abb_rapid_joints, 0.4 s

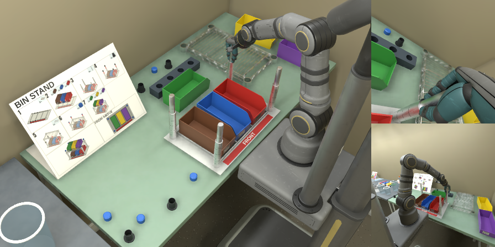R joints 7 8 -15 119 -5 18 10, 476 -159 162, 0 1 -100, 89 -46 -1, 11, tips 12 23 104, 16 46 106, 3 47 106. Torso joints 580. Base. Camera -201 884 1146, 44 -51 -74, -75 -66 1
MoveAbsJ [6.6,7.6,-15.4,118.6,-4.6,17.5,10.3], vmax, fine, tool0;
g_MoveTo 11.5;
Set_thumb [12.0,22.6,104.3];
Set_index [16.1,46.3,106.5];
Set_middle [3.2,47.2,106.1];
Set_torso [579.7];
Set_base [0.0,0.0,0.0];

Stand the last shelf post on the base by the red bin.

MoveAbsJ [-18.0,16.6,-31.6,109.2,-35.3,43.2,84.3], vmax, fine, tool0;
g_MoveTo 0.0;
Set_thumb [14.5,37.7,100.0];
Set_index [16.2,32.2,101.1];
Set_middle [3.7,41.9,103.6];
Set_base [-0.1,0.0,0.0];
